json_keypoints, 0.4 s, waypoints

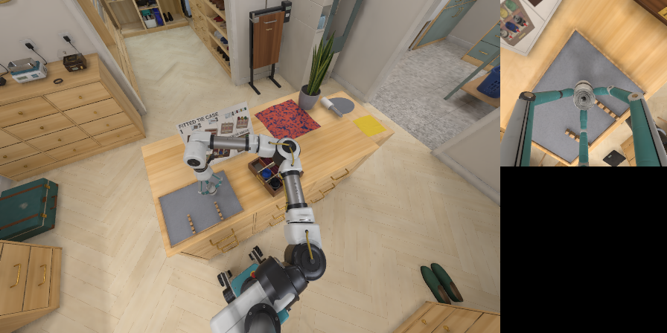R 551 -83 103, 0 0 -100, -100 -5 0, 46, tips 0 -29 198, 26 14 199, -26 15 199. Camera 124 -44 924, 43 -29 -85, -56 -83 0
{"arm": {"points": [550.8, -82.7, 222.8, 583.8, -81.4, 102.8, 518.2, -84.4, 102.7], "thumb": [0.0, -28.6, 198.2], "index": [25.9, 14.1, 198.8], "middle": [-25.7, 14.8, 199.1]}}

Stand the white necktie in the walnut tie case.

{"arm": {"points": [549.1, -158.8, 256.0, 574.5, -157.8, 136.1, 524.0, -160.1, 136.0], "thumb": [0.0, -23.6, 197.2], "index": [15.9, 11.0, 196.7], "middle": [-14.7, 8.8, 196.1]}}
